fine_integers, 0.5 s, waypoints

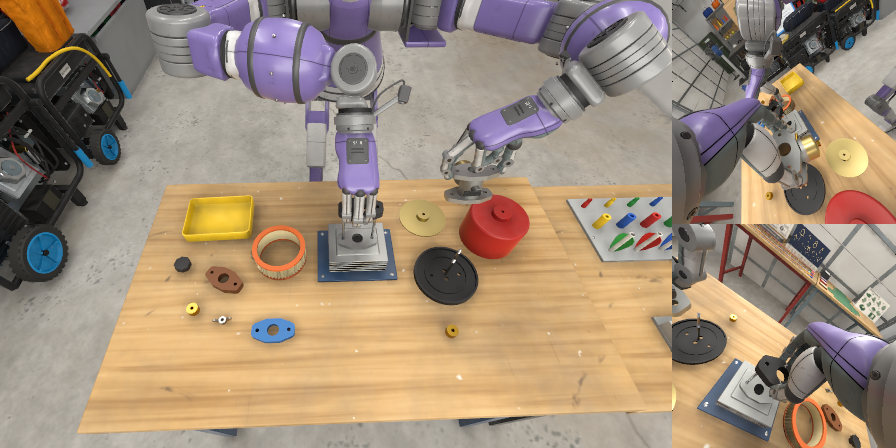R 572 4 173, 0 0 -100, 100 0 0, 38, tips 16 19 124, 21 72 125, 4 73 125, -12 68 121. L 548 194 243, 0 0 -100, -1 100 0, 76, tips 15 -3 125, 23 -95 127, 6 -93 126, -10 -43 56. Base. Camera 939 -57 631, -59 2 -81, 3 100 1
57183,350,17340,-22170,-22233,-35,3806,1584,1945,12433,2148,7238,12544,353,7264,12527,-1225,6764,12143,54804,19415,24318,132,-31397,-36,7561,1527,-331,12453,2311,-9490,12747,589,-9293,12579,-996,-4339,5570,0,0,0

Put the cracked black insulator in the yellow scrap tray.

55343,-4744,20797,-22189,-22232,-19,2341,1482,3746,12132,2110,6207,12333,371,6649,12353,-1194,6518,12081,54776,19403,24411,132,-31400,-36,6080,1552,-2135,12436,2291,-9244,12813,602,-7929,12462,-996,-4347,5573,8,-19,-5
